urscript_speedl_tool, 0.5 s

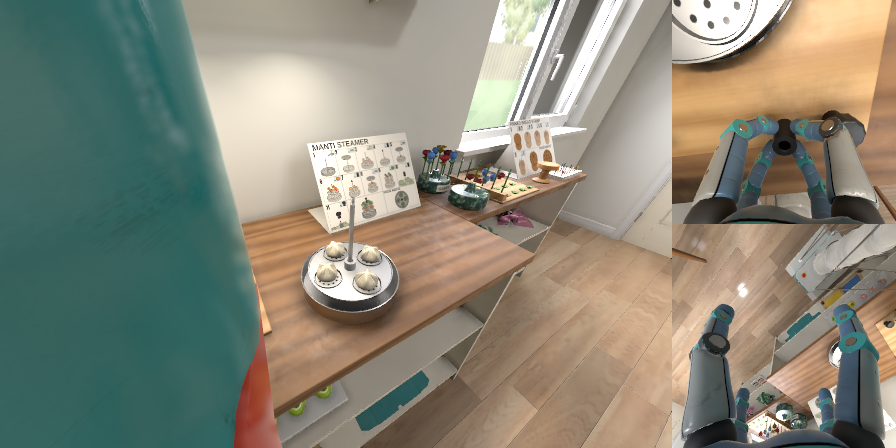R 328 -77 15, 0 100 0, -50 0 87, 126, tips 0 -73 123, 72 0 123, 0 72 123, -72 0 123. L -234 394 244, 0 100 0, 42 0 91, 21, tips 0 18 122, 17 0 122, 0 -17 122, -17 0 122. Base. Head 60 32. Camera 428, 0 53 85, 100 0 0

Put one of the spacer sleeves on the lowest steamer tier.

speedl(in_tool([0.000, 0.000, 0.000, 0.00, 0.00, 0.00]), a=5) # right
rq_move(0) # right
set_thumb([0.000, 0.000, 0.000]) # right
set_index([0.000, 0.000, 0.000]) # right
set_middle([0.000, 0.000, 0.000]) # right
set_ring([0.000, 0.000, 0.000]) # right
speedl(in_tool([-0.017, 0.063, -0.162, 0.00, 0.00, 0.00]), a=5) # left
rq_move(244) # left
set_thumb([0.000, -0.003, 0.000]) # left
set_index([-0.003, 0.000, 0.000]) # left
set_middle([0.000, 0.002, 0.000]) # left
set_ring([0.002, 0.000, 0.000]) # left
set_base([0.000, 0.000, 0.000])
set_head([0.00, 0.00])
